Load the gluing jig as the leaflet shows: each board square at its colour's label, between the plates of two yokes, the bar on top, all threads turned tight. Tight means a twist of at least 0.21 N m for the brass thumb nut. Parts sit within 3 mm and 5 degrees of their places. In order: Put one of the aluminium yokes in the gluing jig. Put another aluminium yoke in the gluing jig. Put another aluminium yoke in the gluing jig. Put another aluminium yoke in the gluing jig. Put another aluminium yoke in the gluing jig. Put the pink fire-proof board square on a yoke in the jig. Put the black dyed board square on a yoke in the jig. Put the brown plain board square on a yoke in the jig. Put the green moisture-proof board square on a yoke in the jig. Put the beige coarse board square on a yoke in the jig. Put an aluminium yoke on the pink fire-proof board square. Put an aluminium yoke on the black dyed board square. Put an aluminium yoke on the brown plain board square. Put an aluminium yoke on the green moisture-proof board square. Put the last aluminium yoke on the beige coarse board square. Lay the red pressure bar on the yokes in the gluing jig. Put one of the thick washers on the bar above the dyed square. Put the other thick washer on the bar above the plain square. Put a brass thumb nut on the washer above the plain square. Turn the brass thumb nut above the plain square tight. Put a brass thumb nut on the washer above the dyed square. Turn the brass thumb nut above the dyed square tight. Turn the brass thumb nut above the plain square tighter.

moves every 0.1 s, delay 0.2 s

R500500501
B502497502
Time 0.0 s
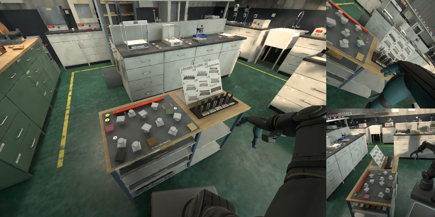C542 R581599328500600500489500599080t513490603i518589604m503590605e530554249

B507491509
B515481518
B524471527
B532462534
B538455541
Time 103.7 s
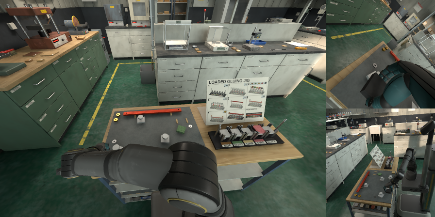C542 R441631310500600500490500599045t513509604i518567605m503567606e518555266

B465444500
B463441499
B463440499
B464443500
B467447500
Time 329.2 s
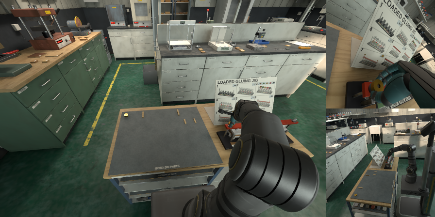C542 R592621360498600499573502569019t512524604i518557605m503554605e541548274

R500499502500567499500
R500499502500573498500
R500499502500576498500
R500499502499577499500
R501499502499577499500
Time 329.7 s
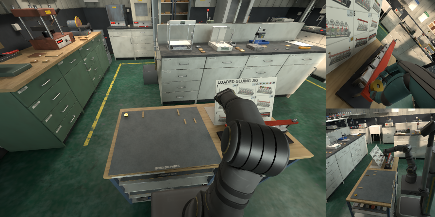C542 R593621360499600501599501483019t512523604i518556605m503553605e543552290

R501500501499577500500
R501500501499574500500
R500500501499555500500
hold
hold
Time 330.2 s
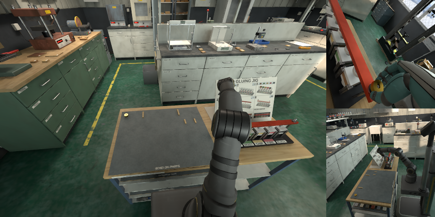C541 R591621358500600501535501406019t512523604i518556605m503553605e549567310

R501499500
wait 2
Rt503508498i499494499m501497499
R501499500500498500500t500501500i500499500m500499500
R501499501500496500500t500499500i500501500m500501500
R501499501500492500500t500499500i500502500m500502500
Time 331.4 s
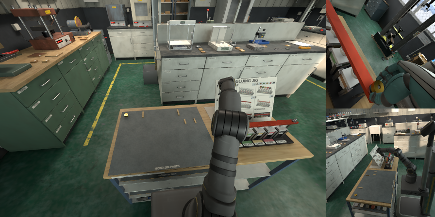C541 R591621358500600500553500415026t512520604i518559605m503557606e547563307

R499499500500425500500t501499500m500503500
R499499501500424500500
R499499500500425500500
R499499500500429500500i500501500m501501499
R499500500501433500500
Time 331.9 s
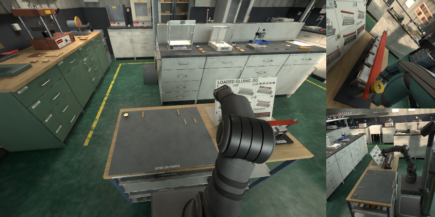C542 R593621360499600500600501502028t513519604i518559605m503560606e542551286

R500500500501439500500
R501499500501446500500
R502499500501451500500
R502499500501453500500
R502499501501453500500
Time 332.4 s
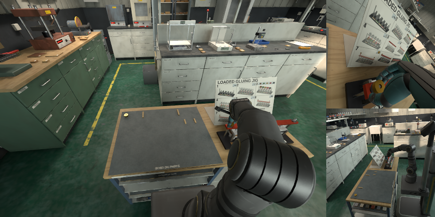C542 R592621360499600499564501577029t513519604i518560605m504561605e542548274

R501498501501452500500
R501498501501449501500
R501499502501441501500
R501499502501433501500
R500499502501426501500
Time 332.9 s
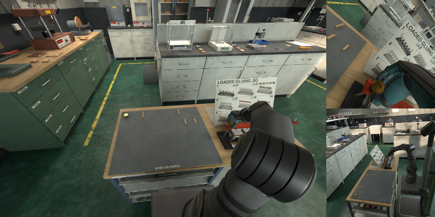C542 R592621360500600498499502600029t513519604i518560605m504561605e546549279

R500499501501424501500
R500500500500423501500
R501501499500423501500
R501501499499423501500
R501501499499429501500
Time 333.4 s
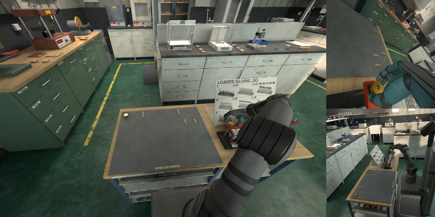C542 R592621360501600500413501548029t513518604i518560605m504561605e561560297

R500500499499450501500
R500500499
hold
hold
R500500500499500500500
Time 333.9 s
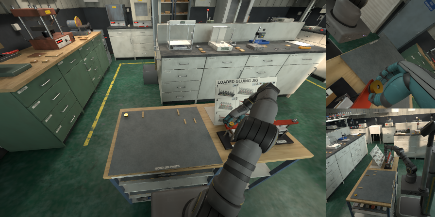C541 R591621358500600500401500484029t513518604i518560605m504561605e567571305

hold
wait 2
R500500500500501500500t500505500i500496500m500496500
R500500500500502500500
R500500500500504500500i500496500m500496500
R500499500500508500500t500499500i500496500m500496500
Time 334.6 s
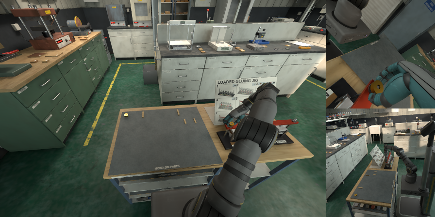C542 R592621360500600500401500485026t513520604i518558605m504559605e568571307

R500500500500517500500i500501500m500496500
R500500501500529500500i500501500m500496500
R500500501500546500500t500501500i500499500m500501500
R500499501500561500500t501507499i500495499m500499499
R500499500500571500500t501513497i499491498m500497499
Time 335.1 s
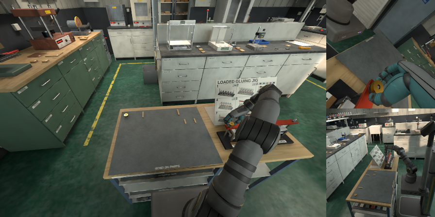C541 R591621358500600500400500507024t512519605i518557605m504555605e565566301

R500499500500575500500t502517495i499488496m500495498
R500499500500576500500i499489497
R499499500500575500500t503516496m500496499
R499499500500570500500i499489497
R499499500500565499500
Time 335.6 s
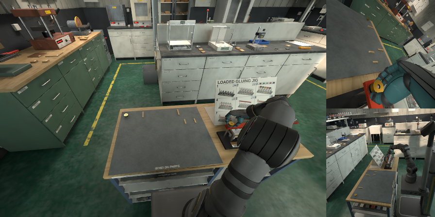C542 R592621360500600499452501588019t511522604i518555605m503553604e552552286

R500499500500559499500t505515496
R499499500500554499500
R499499501501549499500
R499500501501547499500
R499500501500547499500
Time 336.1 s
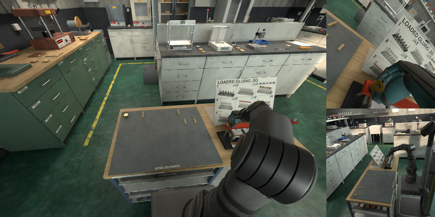C542 R593621360499600499538501592019t512523604i517556606m503554605e543548274

R499499502500550499500
R499499502499554499500
R500499502499562499500
R500499502499569499500
R500499502499574498500
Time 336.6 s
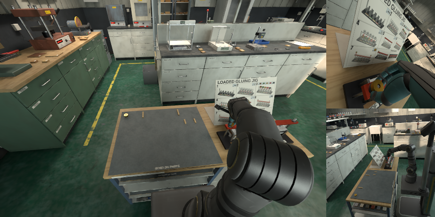C542 R592621360498600500589502546019t512523604i517556606m503554605e542549279

R500499501499576498500
R500499501499577499500
R500499501499577499500
R500500501499576500500e522543556
R500500501498569500500
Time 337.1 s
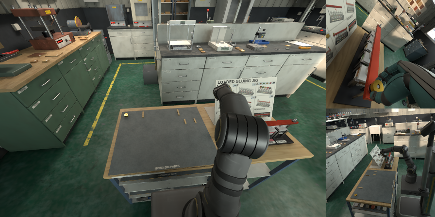C542 R593621360499600501584501446019t512522604i517555605m503553605e545558301

R500500501499547500500
hold
hold
hold
hold
